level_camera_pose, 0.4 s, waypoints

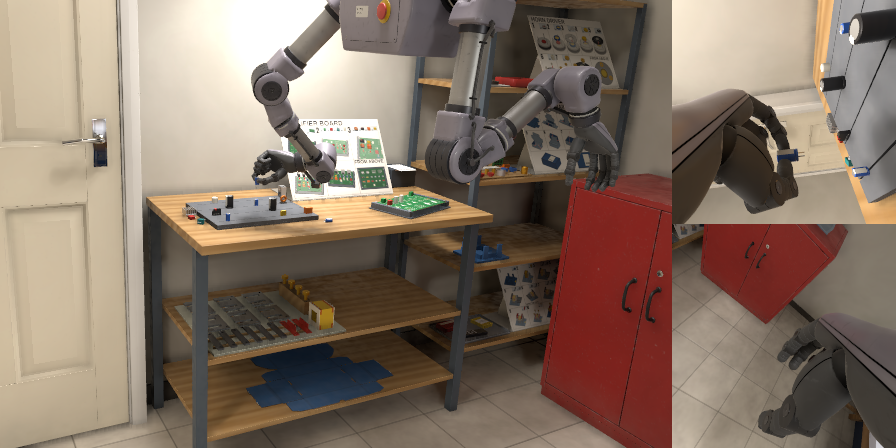R 562 281 1447, -15 98 -15, 85 21 49, 60, tips 15 9 125, 24 84 126, 5 84 125, -14 85 122, -36 84 110. L -221 431 1953, -76 46 -45, 59 21 -78, 1, tips 16 -34 108, 22 -58 109, 5 -44 68, -12 -42 60, -27 -39 55. Base. Camera 564, 2 27 96, 100 -6 0
R641570612485598485585521549060t500500500i500500500m500500500r500500500l500500500 L445608738424546455559521422001t500500500i500500500m500500500r500500500l500500500 B500500500

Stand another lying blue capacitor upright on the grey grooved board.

Rm500499500r500501500 L445620738424546455559521422000t500498499i500502499
